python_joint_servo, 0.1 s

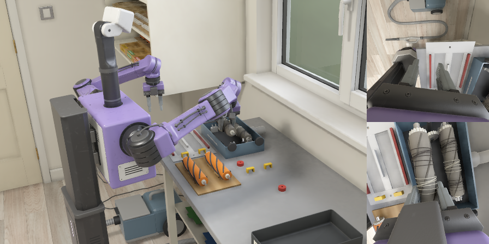R joints 108 -3 63 59 -31 -70 -9, 579 114 111, 7 33 -94, 98 -19 1, 44. L joints 151 99 47 129 -32 -138 -22, 355 382 156, 0 0 -100, 94 -33 0, 42. Torso joints 673. Base. Camera -382 -1545 964, 38 84 -40, 90 -44 -6
right.servo_j([1.886, -0.044, 1.106, 1.031, -0.549, -1.217, -0.163])
right.gripper.move(0.044)
left.servo_j([2.629, 1.721, 0.818, 2.252, -0.564, -2.413, -0.388])
left.gripper.move(0.042)
torso.move(0.673)
base.move(0.000, 0.000, 0.000)

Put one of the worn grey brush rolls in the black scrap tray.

right.servo_j([2.045, 0.192, 1.008, 1.404, -0.626, -1.055, 0.015])
right.gripper.move(0.030)
left.servo_j([2.629, 1.722, 0.818, 2.253, -0.564, -2.414, -0.387])
